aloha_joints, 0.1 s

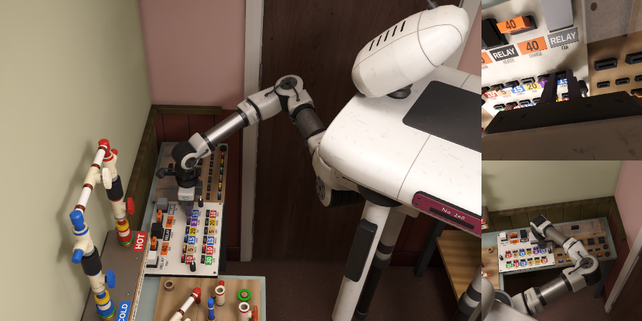R joints 44 98 -108 112 -89 71 33, 684 73 31, 0 1 -100, 55 -83 0, 19. Torso joints 619. Base. Camera -33 845 1156, 42 -62 -66, -82 -57 1
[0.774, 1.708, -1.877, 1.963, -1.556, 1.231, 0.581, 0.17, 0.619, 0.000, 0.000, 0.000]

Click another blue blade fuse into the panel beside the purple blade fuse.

[0.773, 1.705, -1.883, 1.961, -1.556, 1.227, 0.580, 0.00, 0.617, 0.000, 0.000, 0.001]
